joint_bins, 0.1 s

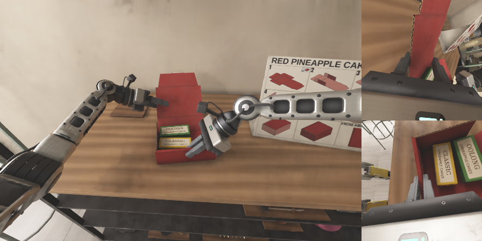R joints 97 42 -112 107 -57 39 -52, 407 -28 912, -6 67 -74, 99 11 1, 9. L joints 54 21 -31 62 -88 68 -17, 620 77 947, 28 -86 -44, -60 -51 62, 51. Torso joints 381. Base. Head 0 39. Camera 125 0 1265, 78 0 -63, 0 -100 0

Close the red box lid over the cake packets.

128 128 128 128 128 128 128 0 127 130 127 135 129 131 114 116 128 128 128 128 128 128
